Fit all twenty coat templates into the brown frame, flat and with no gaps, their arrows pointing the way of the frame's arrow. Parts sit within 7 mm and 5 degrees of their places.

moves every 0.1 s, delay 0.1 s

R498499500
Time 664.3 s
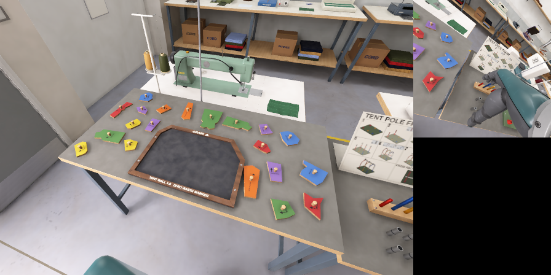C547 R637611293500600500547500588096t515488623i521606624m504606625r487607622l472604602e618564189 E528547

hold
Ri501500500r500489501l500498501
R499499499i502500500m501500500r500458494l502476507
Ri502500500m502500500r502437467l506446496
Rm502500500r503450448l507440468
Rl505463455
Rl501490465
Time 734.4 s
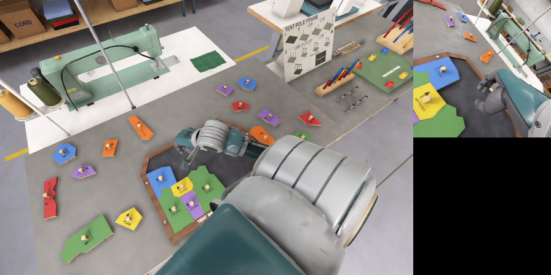C559 R489652330500600499429501570023t515528624i524565625m506566625r490541565l479539559e584611285 E456559

R556501536501540499500
R557501535501540499500
R558501534501539499500
R558501532500539499500
R559500530500540499500
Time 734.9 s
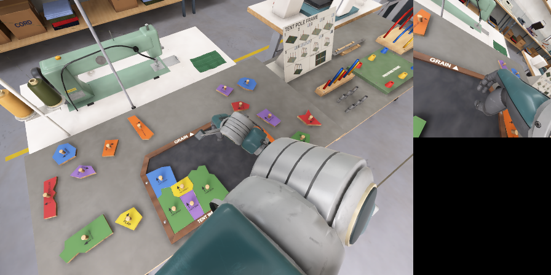C559 R519652348499600499492501600023t515528624i524565625m506566625r490540566l479539560e583615269 E456559

R559500528500540499500e484513494
R560501527500540499500e484512501
R561501526500540499500e483512508
R561501524500540499500e483511513
R562500522500539499500e484509519
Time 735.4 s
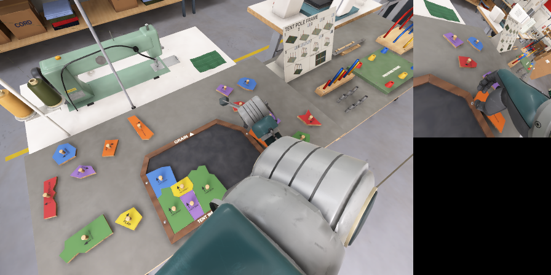C559 R551652362499600500559501580023t515528624i524565625m506566625r490540566l479539560e575621269 E456559

R563500520500539499500e485506524
R563501518500540499500e487503529
R564501517500540499500
R565500516500540499500
R565500514500539499500
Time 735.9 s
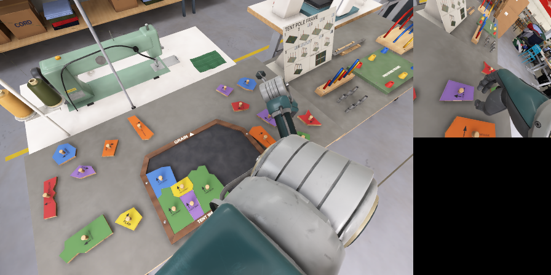C560 R588652372500600500599500515023t515528624i524565625m506566625r490540566l479539560e568622284 E456559

R565501512500539499500e499485545
R562503510500537500500e502479546
R556505508500533500500e503475544
R545508505500527499500
R534510503500520499500
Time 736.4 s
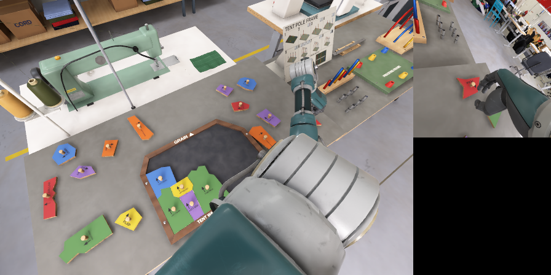C560 R615655376500600500592500462023t515528624i524565625m506566625r490540566l479539560e569612305 E456559

R522510501500513499500
R513508501500508500500
R505504499500504500500
hold
hold
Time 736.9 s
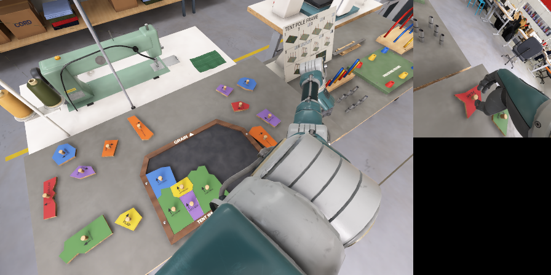C560 R622658377500600500586500449023t515528624i524565625m506566625r490540566l479539560e569607311 E456559

hold
R500500499
hold
hold
hold
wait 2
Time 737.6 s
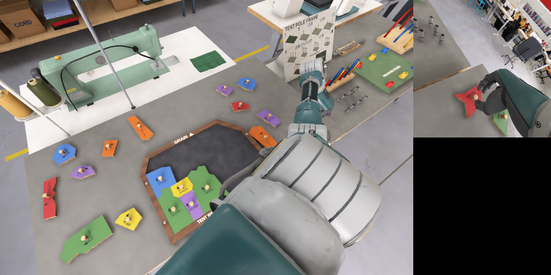C560 R622658377501600500586499449023t515528624i524565625m506566625r490540566l479539560e569607311 E456559

R499498498
R498498498
hold
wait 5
R500503497
R500507496
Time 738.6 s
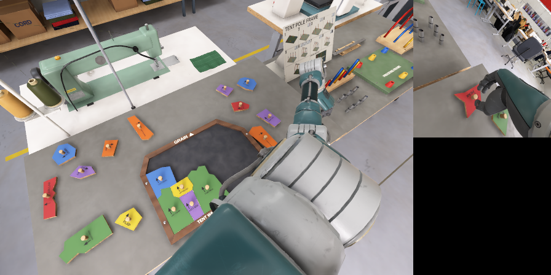C560 R622658377501600500586499449023t515528624i524565625m506566625r490540566l479539560e569608311 E456559

R500512496
R500514497
R500514498
R499512499t500502500i500497500m500498500
R499507499t500504500i500495500m500496500
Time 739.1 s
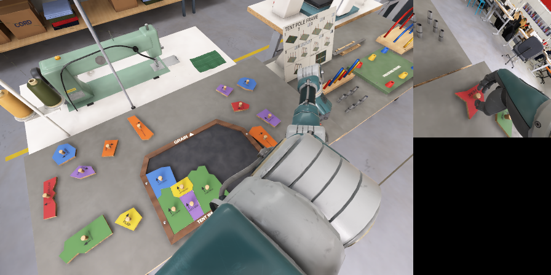C560 R622666376500600500586499449022t515528624i524565625m506565625r490540566l479539560e568608311 E456559

R500503498t500504500i500495500m500496500
R500501498t500504500i500495500m500496500
Rt500504500i500495500m500496500
Rt500504500i500495500m500496500
Rt500504500i500494500m500495500
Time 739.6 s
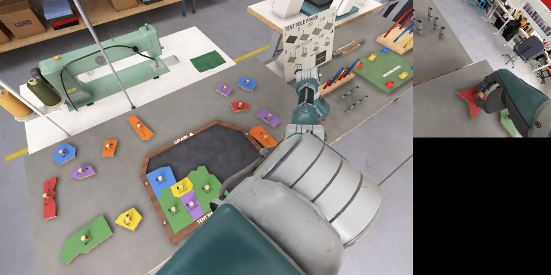C560 R622667376501600500586499449010t515534624i524558626m506559625r490540566l479539560e568608312 E456559

Rt500499500i500499499m500495500
Rm500495500
Rt501503499i499497499m500500499
Rt501509498i499495499m500500499r500500499l500500499
R499497498t501512497i499493499m500499499r500500497l500500497
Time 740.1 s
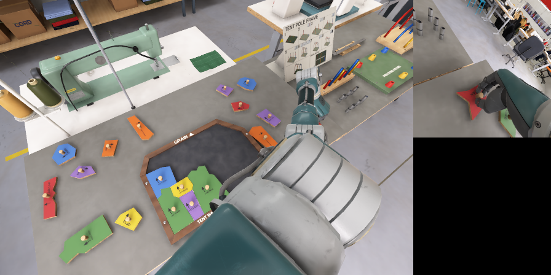C560 R622667376501600500586499449007t515533624i524556626m506555625r490540566l479539560e568608312 E456559

R499489498
R500481498t501508498m500497499r500500497l501500497
R500474498r500500497
R499471499t502508498r500500497l500500498
R499466499
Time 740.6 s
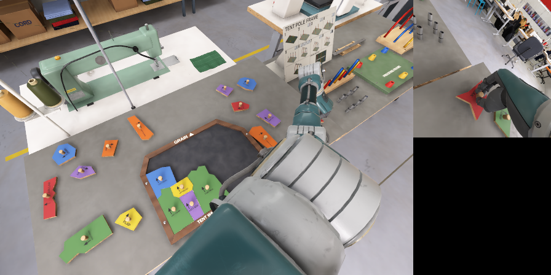C560 R622659376501600500586500449005t514535624i525555626m507555625r490540561l479539556e569608310 E456559

R500465498i498493497r500500497l500500498
R500476498
Rt503510497m499496498r500501498l500501498
R499499499l500501498
Rr499501499
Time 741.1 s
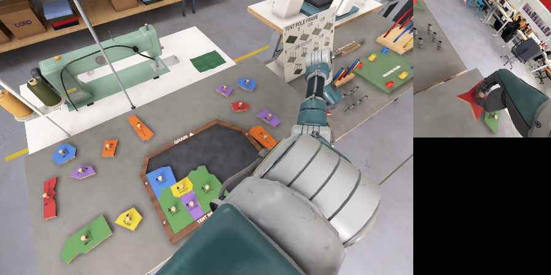C560 R622648376501600500586500449004t514536624i525555626m506554625r491540558l479540552e571607310 E456559

Ri498492497m500498499r499501499l500501499 B499501501
B494506508
B485517522
Ri497492497r500501499 B474529537
B466538549
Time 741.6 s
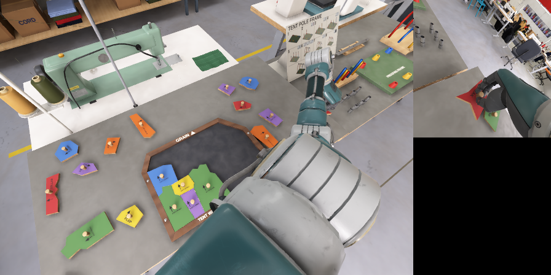C560 R622648375500600500586499449003t514536624i525555626m506554624r490541557l478541551e570607307 E456559

B461543554
B461543555
B464539550
B472530540
B482519526
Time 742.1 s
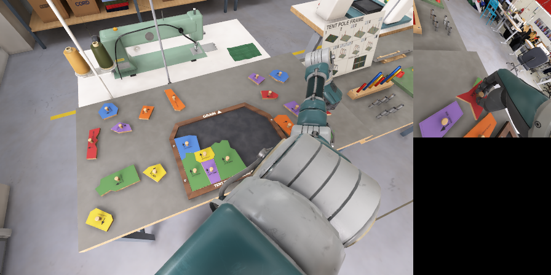C559 R623647377501600500586499449004t514536624i524555626m506554624r490542556l478541551e570607310 E456559

hold
hold
hold
hold
hold
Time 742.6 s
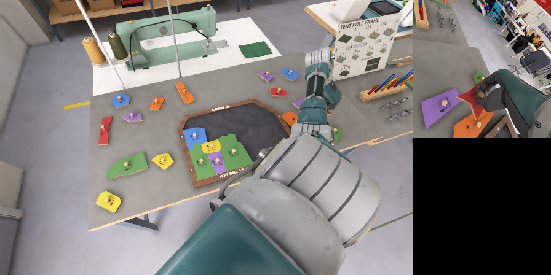C560 R622648376500600500586499449004t514536624i524555626m506554624r490542556l478541551e571607310 E456559

Ri497491497m500499500r500501499
hold
hold
hold
hold
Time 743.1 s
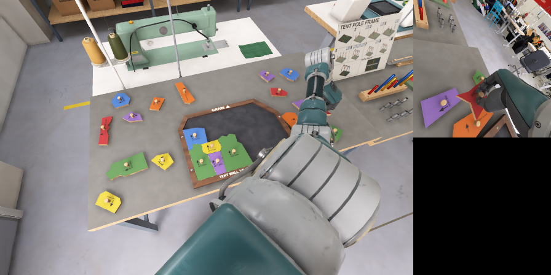C560 R622648376501600500586499449004t514536624i524555626m506554625r490543556l478541551e571607310 E456559

hold
R497499498500498500500
R493500498500494500500
R486500498500488500500
R480500498500481500500
R470501497500472500500
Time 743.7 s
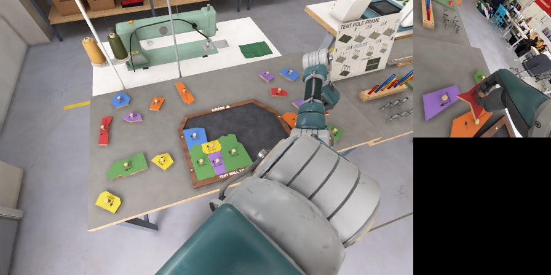C560 R618648376500600500592499460004t514536624i524555626m506554625r490543556l478541551e570611305 E456559

R461502497500465500500
R454503496500459500500t504510497i498490496e505517459
R451503496500455500500i498489496e510511458
R450503496500453500500e512506460
R450503497500453500500e513501465
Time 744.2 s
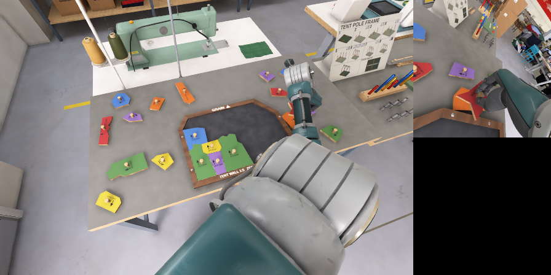C560 R597649375501600499596499529004t514536624i524555626m506554625r490543556l478541551e573619284 E456559

R450503498500453500500e516497470
R450503498500453501500e518492476
R450503497500453501500e520488482
R450503497500454501500e522484489
R449502498500453501500
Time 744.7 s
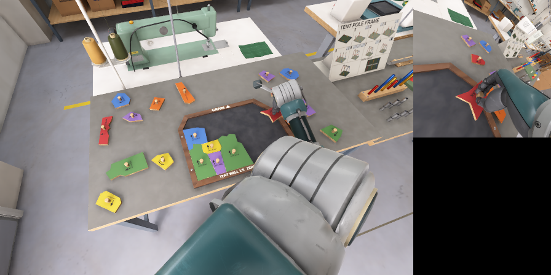C559 R571651374502600499542500591004t514536624i524555626m506554625r490543556l478541551e583615272 E456559

R450501498500453501500
R450500498500453501500
R450500498500453501500
R450500499500454501500
R450499499499454501500
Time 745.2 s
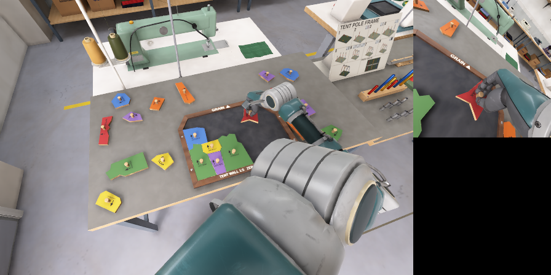C559 R545652373502600499460501591004t514536624i524555626m506554625r490543556l478541551e594602281 E456559

R450499499499453501500
R450498499500453501500
R450499499500454501500e482488551
R450498499500454501500e471497550
R452498499500455501500e463503547
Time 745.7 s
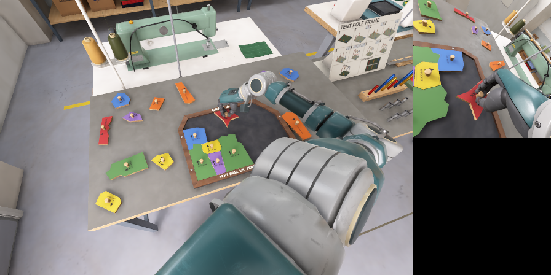C560 R516653372502600499403502523004t514536624i524555626m506554625r490543556l478541551e589593306 E456559

R455498500500457501500e455509543
R458500500499459501500
R459502499499461501500
R465505499500467500500
R473507498501475500500
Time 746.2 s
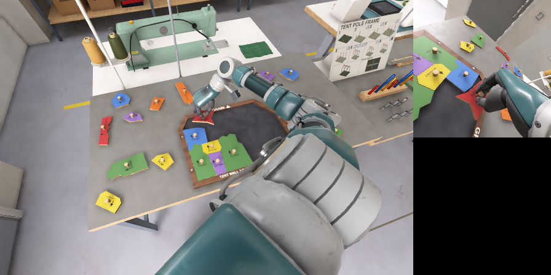C560 R496654371501600498409501457004t514536624i524555626m506554625r490543556l478541551e564598324 E456559

R483507498500483500500
R490507498500489500500t503508498i498491497m500499500
R495504499i498492497m501500500
Rt502507498
hold
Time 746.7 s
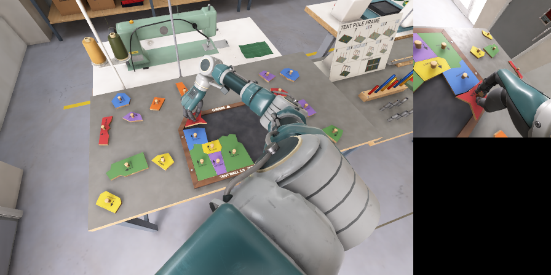C560 R489657371502600499422501438004t514535624i525554626m507555625r490543556l478541551e555600327 E456559

Ri498493497m499500500
hold
hold
hold
hold
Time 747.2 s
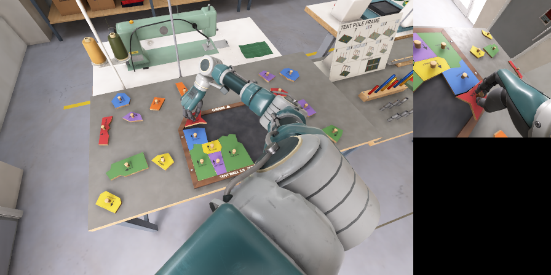C560 R489657371502600499421501438004t514535624i525554626m506555625r490543556l478541551e555600327 E456559

hold
hold
hold
R500500499
R501500499
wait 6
R499503498500503500500
R498507498500507500500
R499509498500507500500
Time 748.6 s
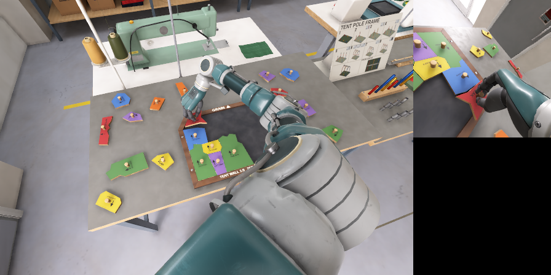C560 R489659371502600499420501440004t514535624i525554626m506555625r490543556l478541551e555601326 E456559

R499509499501506500500
R500509499
R500509498
R500507499
R499506499
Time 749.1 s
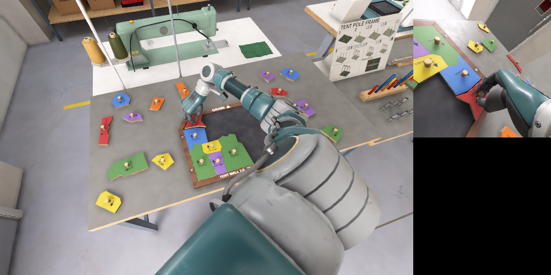C560 R489664371502600499416501446004t514535624i525554626m506555625r490543556l478541551e555603325 E456559

R497503498
R495502496500499500500
R494500496
R495500496500499500500t504508498m500498499
R497500497
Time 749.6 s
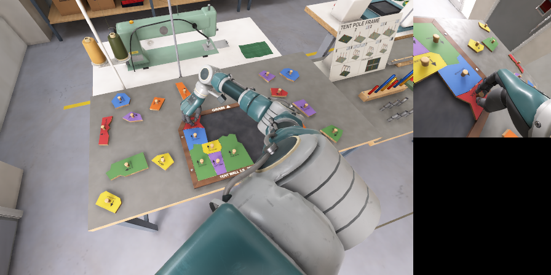C560 R487666371502600499416501445005t514535624i524554625m506555625r490543556l478541551e553604325 E456559

R498501497
Rt504511497i498493498
Rt504513496i498493497
R499501498
Ri498493497
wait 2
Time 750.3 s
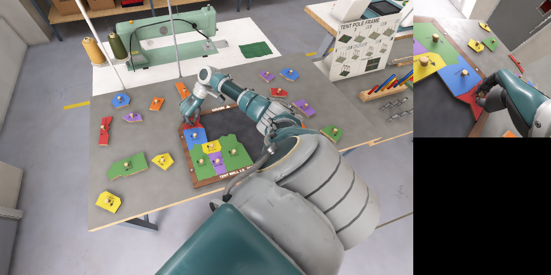C560 R486666371502600499416501445004t514534625i524553625m506554625r490543556l478541551e552604325 E456559

R498500497
R498500496t503509498i498494498
Rt501503499i499498499
R498499497t501500500i500501500m500501500
Rt501500500i501502500m500502500
Rt501500499i501503500m500503500
Rt500500499i500504500m500503500
